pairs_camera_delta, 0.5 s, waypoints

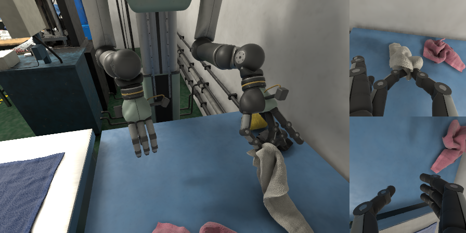R -91 85 535, 15 94 30, 31 25 -92, 50, tips 0 -35 145, 23 32 146, 0 33 147, -23 33 146. L 230 74 466, 12 99 -9, -98 10 -17, 3, tips 0 15 144, 23 -89 140, 0 -6 147, -23 -77 145. Base. Camera 1378, -2 -78 -62

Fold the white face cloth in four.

R: position x=+0 y=+0 z=+0 grip=+1 thumb thumb_x=+0 thumb_y=-1 thumb_z=+0 index index_x=+0 index_y=+1 index_z=+0 middle middle_x=+0 middle_y=+0 middle_z=+0 ring ring_x=+0 ring_y=+0 ring_z=+0 | L: position x=-23 y=-61 z=-26 rotation rx=-7.0 ry=+3.3 rz=+1.1 grip=-3 thumb thumb_x=+0 thumb_y=-24 thumb_z=-12 index index_x=+0 index_y=+0 index_z=+0 middle middle_x=+0 middle_y=+35 middle_z=-24 ring ring_x=+0 ring_y=-1 ring_z=-1 | base forward=+0 left=+0 turn_left=+0.0
